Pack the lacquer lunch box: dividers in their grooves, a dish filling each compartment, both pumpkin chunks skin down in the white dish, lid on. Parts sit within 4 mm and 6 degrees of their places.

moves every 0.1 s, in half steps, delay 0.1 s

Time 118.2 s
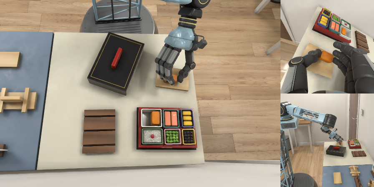C571 R544662321487564424408464485034t500469676i530526678m500526678r470530678e452566353

Rt500504499i500500499m500500499r500496499
Ri500499500m500499500
hold
R500498500
R500492500
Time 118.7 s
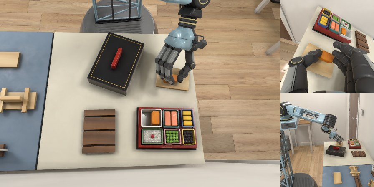C571 R544662321487564424408464485032t500471676i530526678m500526678r470530678e452566353

R498482498500498500500
R493468491500488500500e472468502
R487458485500476500500
R478458472500458500500
R471464464500444498500
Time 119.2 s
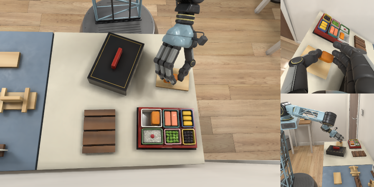C571 R542654318499564423412463470032t500471676i530526678m500526678r470530678e443555353

R467474459500440498500
R465482459500440498500e400406545
R467488459500442498500e416420546
R467492459500444498500e424436546
R469494458500444498500e437452543
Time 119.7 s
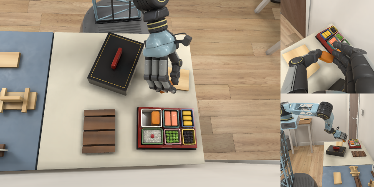C571 R535650308536563432437463432032t500471676i530526678m500526678r470530678e422533363

R469494458500444500500e445464540
R469496458500446500500
R469498458500446498500
R469498458500446498500
R469498458500448500500
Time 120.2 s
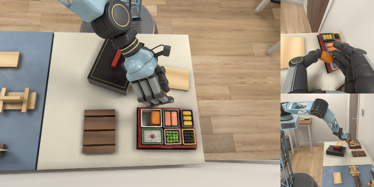C571 R529649298563564455475463411032t500471676i530526678m500526678r470530678e410529372

R473498458500448500500
R473500458500448500500e492552503
R471502456500450498500e511548489
R472502452500452498500
R477508458500460500500
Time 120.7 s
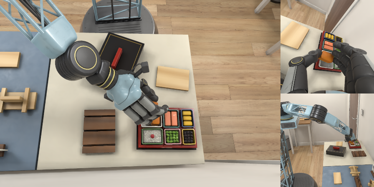C571 R521649288576564487515463408032t500471676i530526678m500526678r470530678e410540371

R484508473500476500500
R491508487500490500500
hold
hold
hold
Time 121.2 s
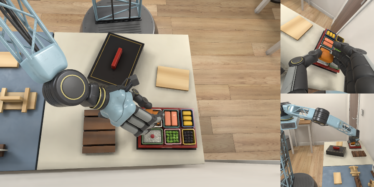C571 R519651284577564496526463411032t500471676i530526678m500526678r470530678e413545369

R500500500
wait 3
R500508504500498500500
R497516508500496500500
R498518506
R498516502
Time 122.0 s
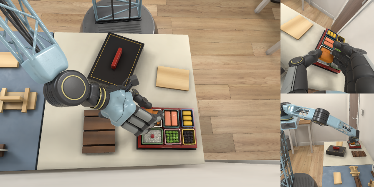C571 R519653285577564497527463411032t500471676i530526678m500526678r470530678e413546369

R500518502
R502522502
R500518500
R500512500
hold
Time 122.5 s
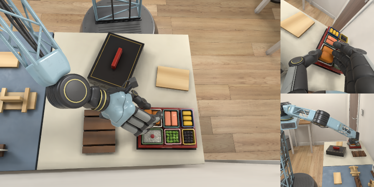C571 R519657285577564497527463411032t500471676i530526678m500526678r470530678e414550368

hold
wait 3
Rt500501500r500498500
Rt500499500r500499500
Ri500501500m500501500r500501500
Rt500499500
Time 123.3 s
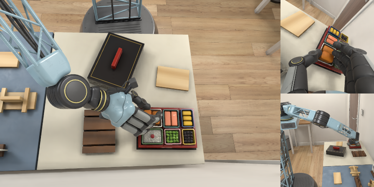C571 R519658285577564497527463411032t500471676i530526678m500526678r470530679e414550368

Rt500499500i500502500m500502500r500501500
Rt500498500i500502500m500502500r500502500
Rt500494500i500506500m500506500r500505500
Rt500490500i500508500m500509500r500507499
Rt500489500i500507500r500504499
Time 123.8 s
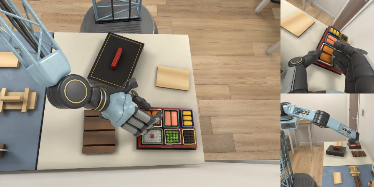C571 R519658285577564497527463411039t500467676i530530678m500530678r470534679e414550368

Rt500495500
Rt500499500i500502500
R500500500r500499500
hold
Rt500501500
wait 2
R500488500
R498474504t500498500i500502500m500502500r500502500
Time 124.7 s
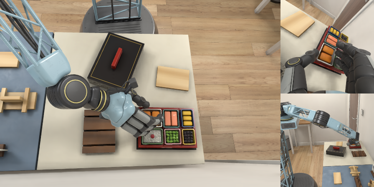C571 R519658285577564497527463411052t500461676i530536678m500536678r470536678e414549368

R488458521502506500500t500495500i500506500m500506500r500506500
R477450544504512500500t500492500i500509500m500509500r500509500
R460452577506520500500t500489500i500511500m500511500r500511500
R448464600508526501500t500488500i500512500m500511500r500512500
R441480616510528501500t500489500i500511500m500510500r500510500
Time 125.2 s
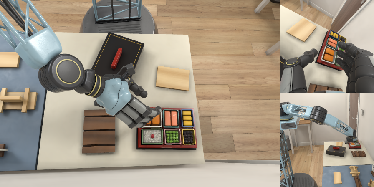C571 R513647296576564491518465408069t500453676i530545678m500546678r470546678e401534379

R439490620512528501500t500492500i500507500r500507500
R439496622512528501500
R441498620510528499500
R446500608508524499500
R455504591508520499500
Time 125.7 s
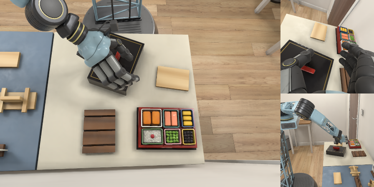C571 R498646326571566477493473404086t500444676i530554678m500554678r470554678e383523402

R469508562506512500500
R483512537
R493508515
hold
hold
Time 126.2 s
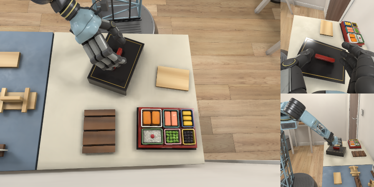C571 R492647338570567473486476404086t500444676i530554678m500554678r470554678e379522409

hold
hold
R500514498
R498528498502500498500
R500534500
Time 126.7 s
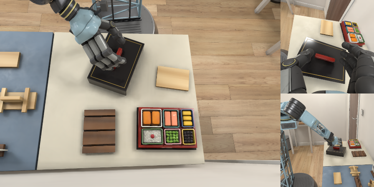C571 R491649338570567474486476404086t500444676i530554678m500554678r470554678e379525408

R500530500t500502500i500498500m500498500r500498500
R500520500t500505500i500495500m500495500r500495500
Rt500509500i500491500m500491500r500491500
Rt500501500i500499500m500499500r500499500
Rt500504500i500498500m500498500r500498500
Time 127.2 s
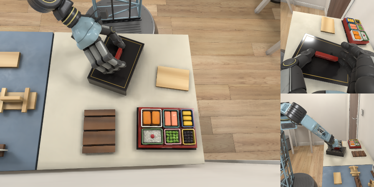C571 R491654337570566474486477404076t500449676i530548678m500548678r470548678e378529408

Rt500509499i500496500m500496500r500496500
Rt500514498i500493499m500493499r500493499
hold
Rt500512498i500493499m500494499r500490499
Rt500510499m500495500r500487499
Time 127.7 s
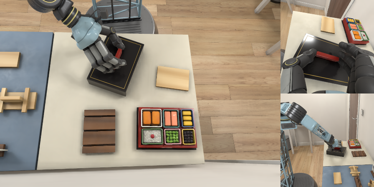C571 R491654337570566474486477404064t500455675i530543677m500542677r470549678e378529408

Rt500509499i500496500
Rt500506500i500499501m500499501r500490500
R500490500t500504500i500501501m500501500r500491500
R502476500t500503500i500502501m500502500
R504452494500504500500t500502500i500502500m500502500r500492500
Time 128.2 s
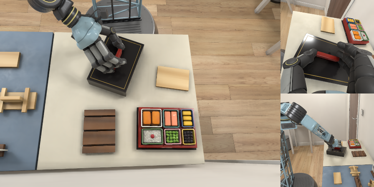C571 R491653337570566474486477404061t500455676i530539678m500539678r470549678e378527408

R511438487500512500500t500502500i500502500m500502500r500493499
R527440464500526502500t500502500i500502500
R544454443500538502500t500504500i500501500r500492499
R562472425500546500500t500506499i500499500m500499500
R567488417500550500500t500508499r500491500
